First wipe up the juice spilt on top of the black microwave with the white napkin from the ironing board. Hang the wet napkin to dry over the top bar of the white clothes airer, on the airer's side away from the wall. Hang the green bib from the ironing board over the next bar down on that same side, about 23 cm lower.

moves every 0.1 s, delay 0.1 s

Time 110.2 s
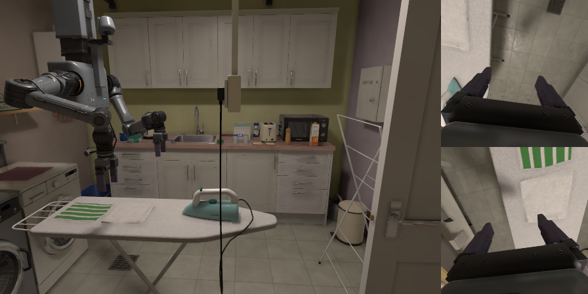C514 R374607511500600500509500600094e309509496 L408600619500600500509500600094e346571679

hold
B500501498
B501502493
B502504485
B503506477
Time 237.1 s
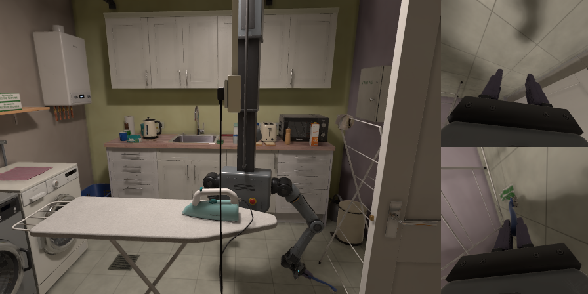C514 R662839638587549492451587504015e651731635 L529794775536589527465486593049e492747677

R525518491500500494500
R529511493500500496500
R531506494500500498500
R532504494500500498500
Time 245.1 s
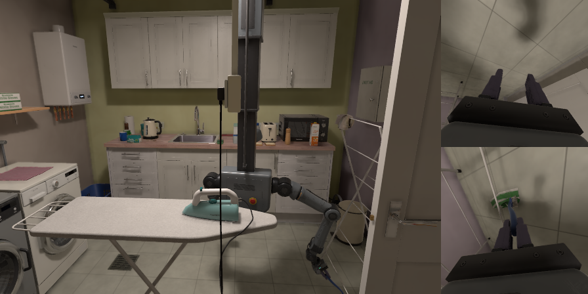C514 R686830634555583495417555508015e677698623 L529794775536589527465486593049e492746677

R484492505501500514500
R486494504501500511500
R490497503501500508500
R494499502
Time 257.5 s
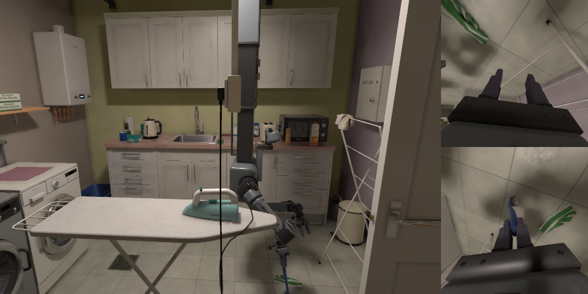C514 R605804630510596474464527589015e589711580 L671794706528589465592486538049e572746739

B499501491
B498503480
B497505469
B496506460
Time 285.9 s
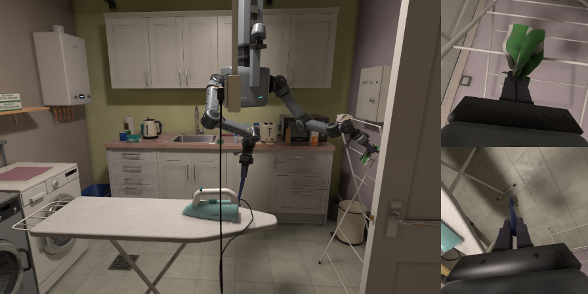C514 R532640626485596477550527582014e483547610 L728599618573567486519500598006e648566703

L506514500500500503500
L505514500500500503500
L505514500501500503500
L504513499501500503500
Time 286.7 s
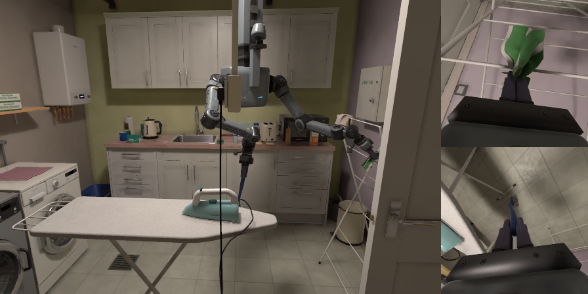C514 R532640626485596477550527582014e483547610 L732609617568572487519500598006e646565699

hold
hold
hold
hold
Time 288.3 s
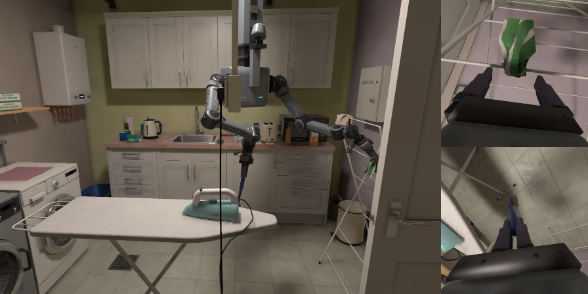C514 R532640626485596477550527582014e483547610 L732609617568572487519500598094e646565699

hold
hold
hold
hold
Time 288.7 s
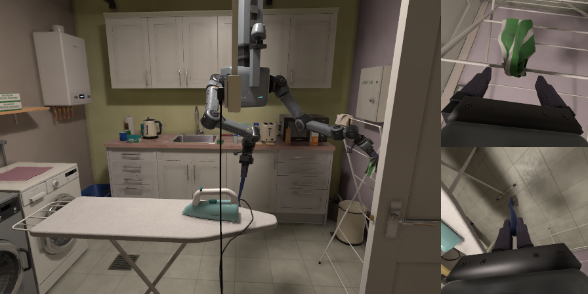C514 R532640626485596477550527582014e483547610 L732609617568572487519500598094e646565699

hold
hold
hold
hold
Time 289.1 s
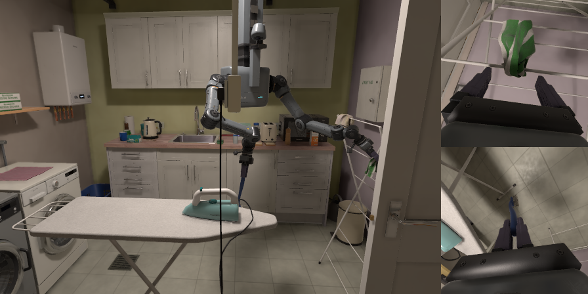C514 R532640626485596477550527582014e483547610 L732609617568572487519500598094e646565699

hold
hold
hold
hold
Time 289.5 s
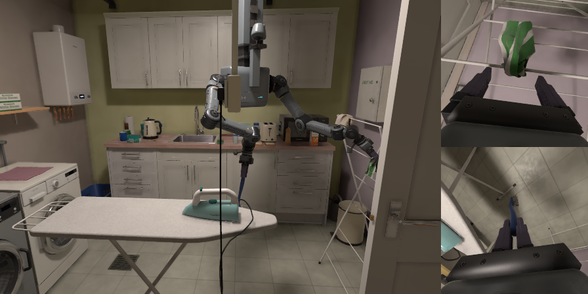C514 R532640626485596477550527582014e483547610 L732609617568572487519500598094e646565699

hold
hold
hold
hold
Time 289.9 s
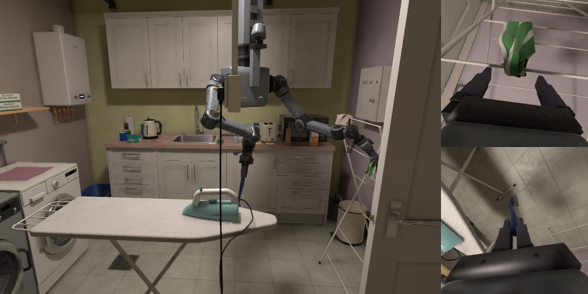C514 R532640626485596477550527582014e483547610 L732609617568572487519500598094e646565699

hold
R504503503502499499500 L499499500
R508508508504497497500e499498499 L498498501
R514514513508494495500e497499500 L496498501500500499500
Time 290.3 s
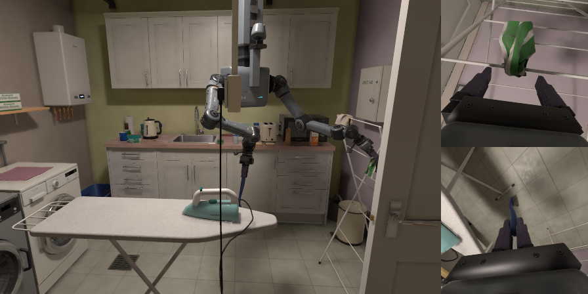C514 R534642628488597479549524584014e482547610 L731608618568572487519500598094e646565699

R521519517511493493500e495503503 L493497501
R524521520512492492500e495506505 L491495501499500499500
R526521520511491491500e497506505 L491494502499500498500
R527519516509490489500e497505504 L489494503500500498500
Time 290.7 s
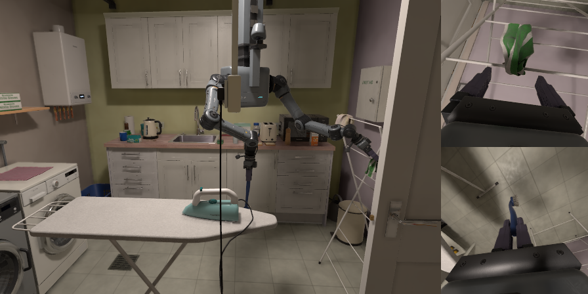C514 R545651636501600495540504592014e481549612 L728606618570570486519501598094e646567702

R528515511507489488500 L488494502
R529511505505489487500 L486494502500500499500
R530508502503490485500 L483495502
R529507501502490485500 L481495503
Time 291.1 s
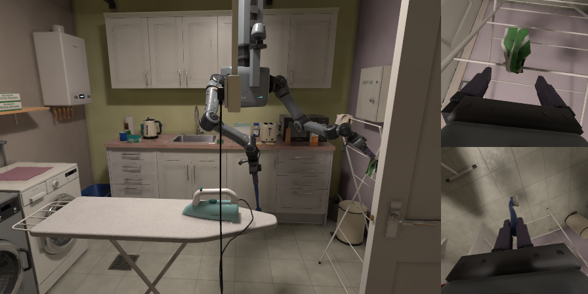C514 R558656638521598505524490597014e480551613 L721604619571569486520500598094e646568706

R528506499501489485500 L479496504
R528503496498490485500 L477496504
R525501494496491485500e501500500 L474496504
R522498491494491486500 L474497504500500501500
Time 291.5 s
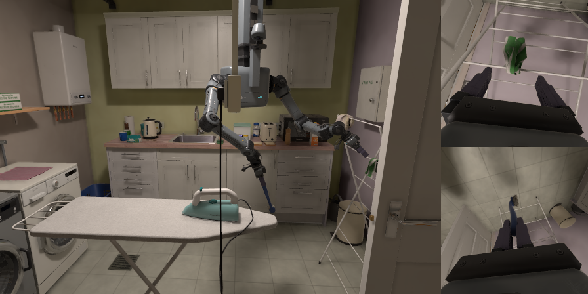C514 R570658637541591507506489599014e481552614 L711602621571569486520500598094e648568710

R521495487492491486500 L474497504
R520494487492491486500 L473497504501499501500
R519494488492491487500 L473497502501499502500e519487500
R519493487491492487500 L473498499500500504500e520486501
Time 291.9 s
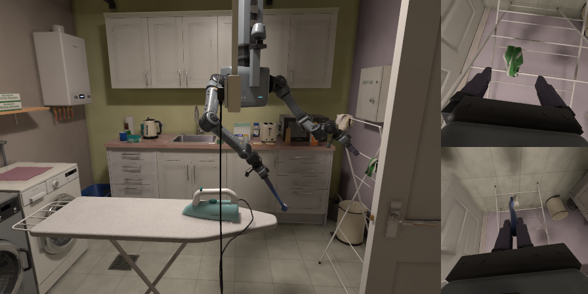C514 R578656631558581503491502600014e480552614 L699601623569571486519500598094e654565711

R519493488491492486500 L472499498501500505500e517486497
R515492488490493487500 L471500495502500506500e510488491
R513490486488493488500 L469499490501500508500e503493489
R510489486487494489500 L468500488501500509500e498498489
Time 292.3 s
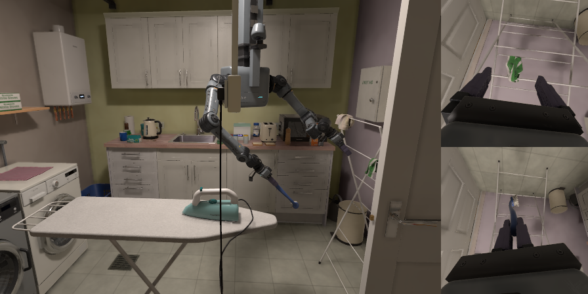C514 R586652625573569499482521596014e481553615 L686600621563577487519501598094e658560708

R508487487487495490500 L468501488502500509500e495501488
R507486487486495490500 L468501488502500509500
R507486486486495490500 L468500487502500509500
R506487486486495490500 L468501488502500509500
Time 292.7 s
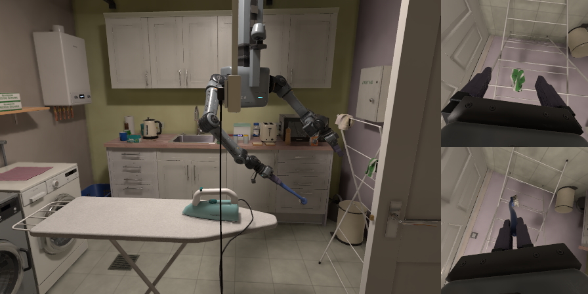C514 R589646619583556492479544587014e480553615 L671601616552585490519500598094e655560702

R506486486486495490500 L468501488501500509500
R506486487486495490500 L468500488501500509500
R506485488485495490500e505501501 L468500488501500509500
R504485488485496491500 L468501488502500509500
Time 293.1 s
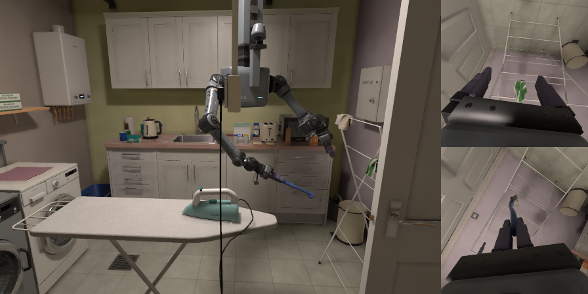C514 R591640613591541488481565573014e480554616 L657601611540591492519501598094e649562696

R502484489485496492500 L468501488502500509500
R499485491484497493500 L467500488501500509500
R497484492483498493500 L467500488501500509500
R496483492483498493500 L468500488501500509500
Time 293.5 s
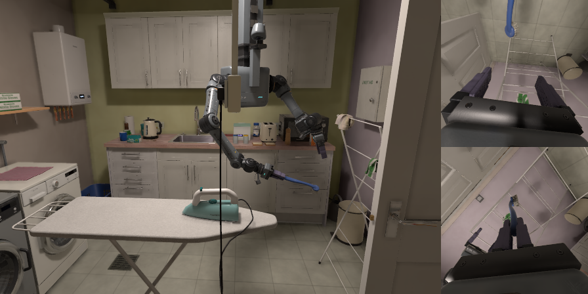C514 R591633609595527484485583553014e480554616 L642601606527596494519501598094e640564689

R496482491483498493500 L468500488502500509500
R497483492483498493500 L468500488502500509500e474506489
R497483493484498493500 L468500488501500509500e473506491
R497483494484498493500 L468501489501500508500e475502489
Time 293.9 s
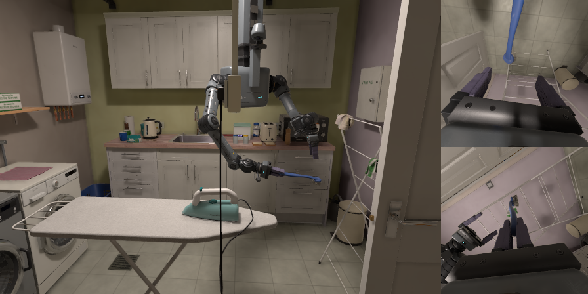C514 R590625605597513482493595530014e479555617 L627601601513599497519501598094e629565684

R496483493483499493500 L470500489501500508500
R497484494484499493500 L474500491501500507500
R497485495486498494500e504501500 L480500493501500506500
R498488496489498496500e504500499 L486500495501500504500
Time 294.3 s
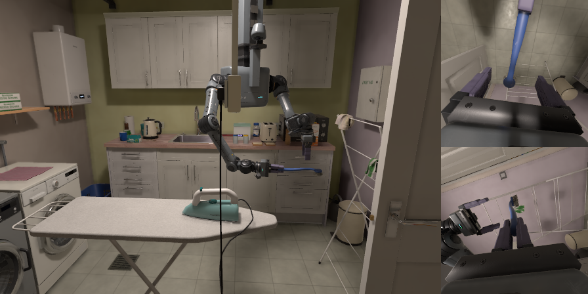C514 R588618603598500483501600506014e480555617 L616601597502600499519500598094e620565679

R498492496493499497500e502501500 L491499496
R499497499497500498500 L496500498500500501500
L499500500
hold
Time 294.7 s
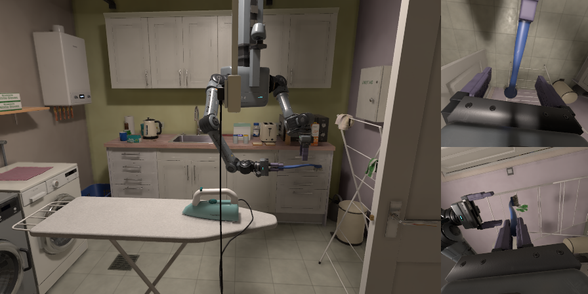C514 R587616602599496483504600499014e480555617 L613601596500600500519500598094e618565678

R500500499
hold
hold
B498499503
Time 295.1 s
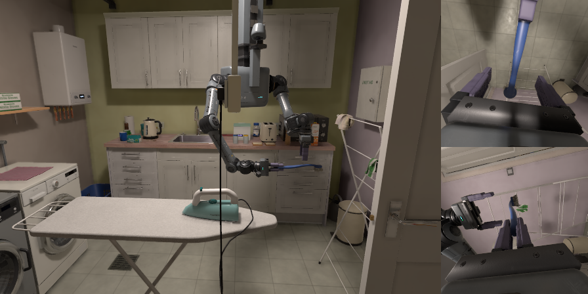C514 R587616602599496483504600499014e480555617 L613601596500600500519500598094e618565678

B491495512
B481488524
B472482537
B464477548
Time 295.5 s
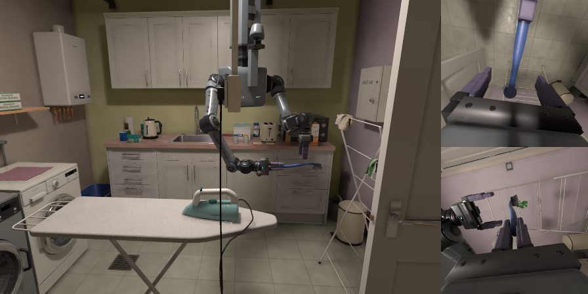C514 R588616610599496490504600499014e480555618 L614601606500600500512500599094e613565688

B457472557
B452468565
B448466570
B446465572
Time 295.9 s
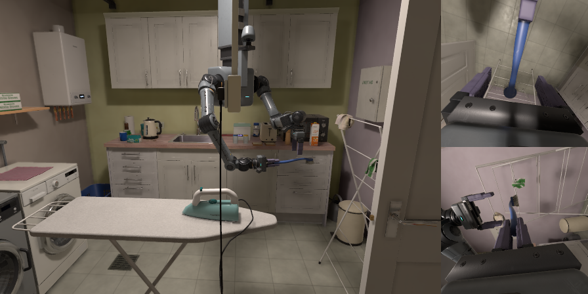C514 R586616633599496510504600500014e478556620 L612601634500600499492501600094e595565715

B447464572
B449465570
B452467566
B456471559
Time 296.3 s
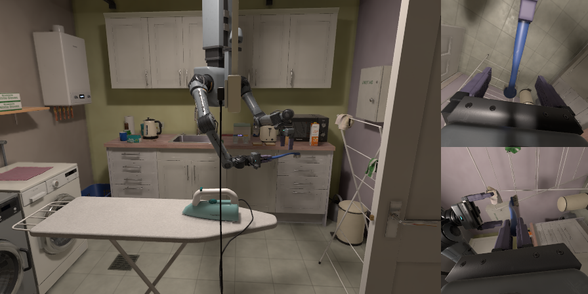C514 R578617657595496531504600501014e476555621 L603601665500600499471501596094e570565740

B463476550
B471482539
R502499499500500499500 B479487528
B488493515
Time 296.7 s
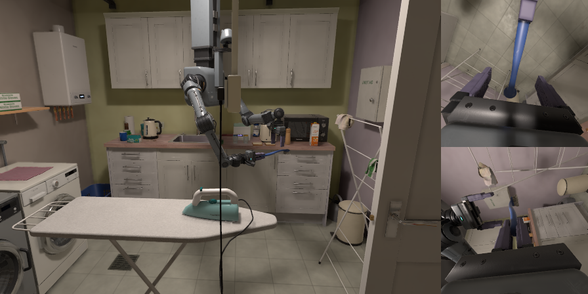C514 R571617671590496543504600501014e474556622 L595601681500600499459501591094e552565751

R500499500 B495498507
B493502509
B484503521
B474503534
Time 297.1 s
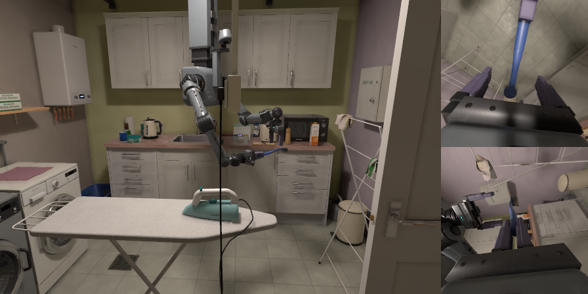C514 R570616676588496546504600501014e475556624 L594601688501600500456501590094e548564757

B464503545
B457503554
B451503561
B446503568
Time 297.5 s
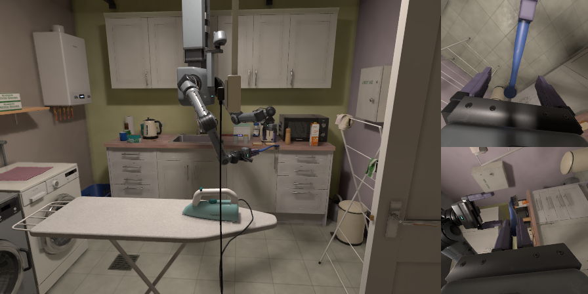C514 R563616704580496560504600502014e478556637 L585601719501600500442501581094e528565779

B443503572
B441503575
B440503575
B442503573
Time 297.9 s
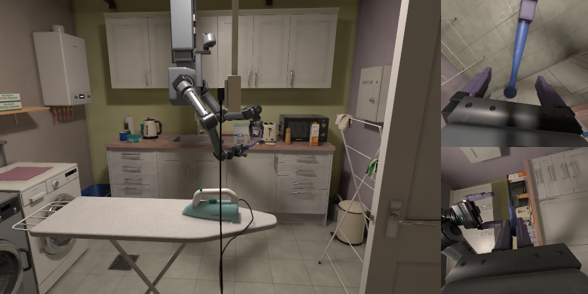C514 R545616739564496577503600503014e478556654 L563601759501600500425501566094e495565804

R500500499 B445503570
B449503565
B455503558
B462503550
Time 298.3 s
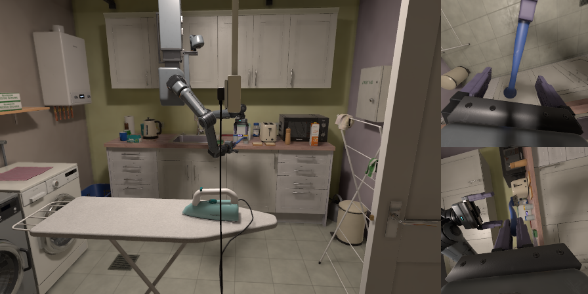C514 R524617766547496588502600503014e475556670 L537601789500600500413501549094e461565820

B469503540
B478502528
B487501516
B495501507
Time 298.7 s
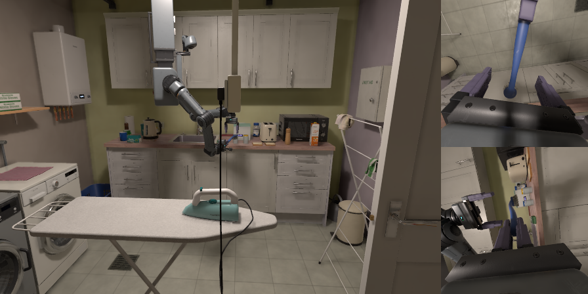C514 R512617777539496592502600504014e473556676 L523601801501600500409501541094e445565825

B497505508
B493511517
B486517529
B480522540
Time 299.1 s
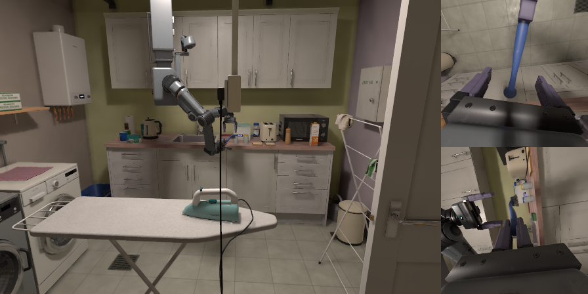C514 R508616787534496594502600504014e473556684 L517601811501600500407501536094e437565831

B475527550
B471532559
B468535565
B465538570
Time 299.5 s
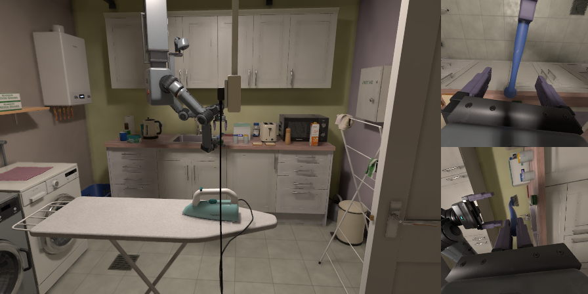C514 R486616817517496598501600504014e470556710 L491601843501600500402501519094e409565848

B462540574
B461540576
B461540577
B463540575
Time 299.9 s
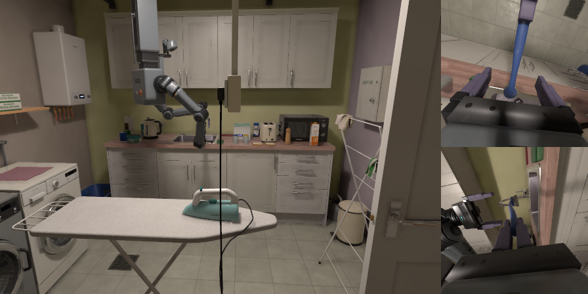C514 R449616850494496600500600504014e459556742 L448601876501600500400501496094e367565862

B465538572
B467536567
B470532561
B474528553
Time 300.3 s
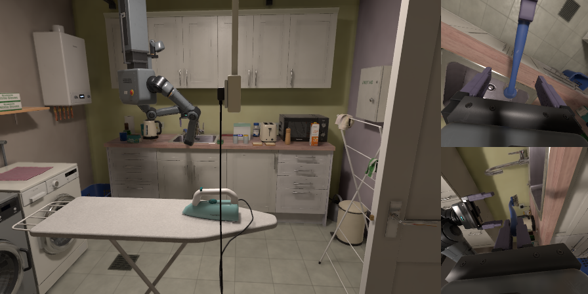C514 R410617872473496596499600504014e443556769 L404601898500600500403501475094e328565867

B478524544
B484519534
B489513524
B494507512
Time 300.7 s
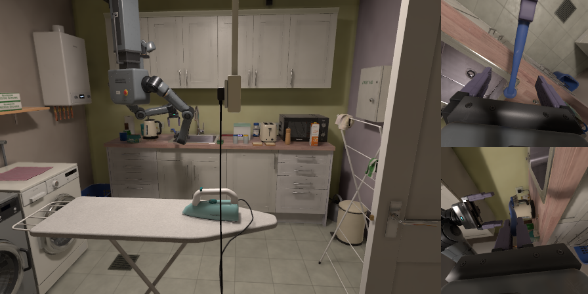C514 R388617880462496593499600504014e432556781 L379601905500600500407501464094e307565866

hold
hold
hold
hold
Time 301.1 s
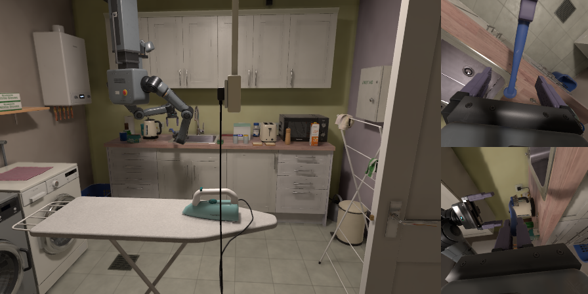C514 R388616880462496592499600504014e432556781 L379601905500600500407501464094e306565866

hold
L500503500500500500495
L500506500
L500512500
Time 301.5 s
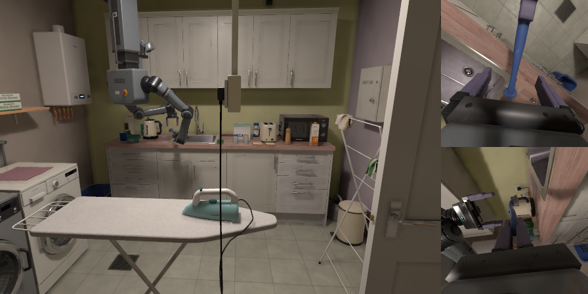C514 R388616880462496592499600504014e431556781 L379603905500600500407500464094e306565865

L500516500
L500518500
L500519500500500500495
L500519500
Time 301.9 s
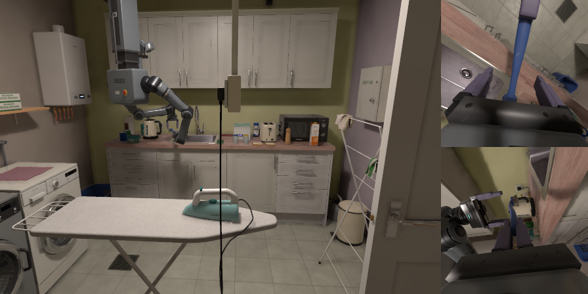C514 R388616880462496592499600504014e431556781 L378610905500600500407500464084e308567861

L501517500501500500495
L500512500
L499508499500500500495
L500503500
